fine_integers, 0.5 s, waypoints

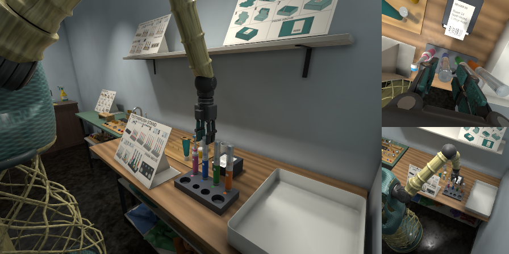R 588 -527 1042, 0 0 -100, -7 -100 0, 40. Base. Camera 7 -945 1335, 72 62 -32, 65 -76 -2
58849,-52662,104183,-31352,1097,-76,4046,0,0,0

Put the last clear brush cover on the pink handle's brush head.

61800,-49996,108229,-30911,5404,-15,4043,4,1,-1
